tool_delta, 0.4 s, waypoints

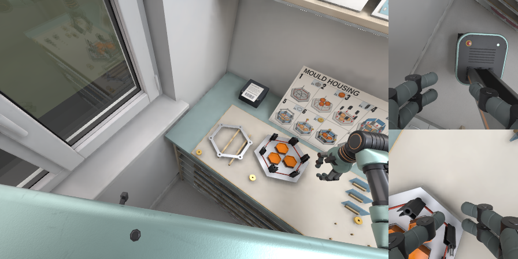R 502 713 241, 0 100 0, 7 0 -100, 20, tips 0 -19 146, 12 18 147, -12 18 147. L -226 719 48, 0 100 0, 99 0 -15, 38, tips 0 28 146, 12 -27 147, -12 -27 147. Base. Camera 826, 0 86 52, 100 0 0

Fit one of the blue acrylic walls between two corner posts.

R554552508500500519499t500500500i500500500m500500500 L500500500t500500500i500500500m500500500 B500500500
